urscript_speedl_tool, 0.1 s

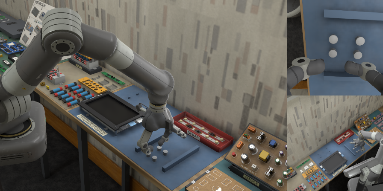R 74 838 1058, 1 100 1, 73 -2 68, 31, tips 0 -29 158, 30 123 159, 0 26 160, -30 124 157. Base. Camera 899, 2 50 86, 100 -3 0

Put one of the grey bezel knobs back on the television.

speedl(in_tool([-0.009, 0.004, 0.047, -0.06, -0.01, 0.01]), a=5)
rq_move(202)
set_thumb([0.000, 0.000, 0.000])
set_index([0.000, 0.000, 0.000])
set_middle([0.000, 0.000, 0.000])
set_ring([0.000, 0.000, 0.000])
set_base([0.000, 0.000, 0.00])
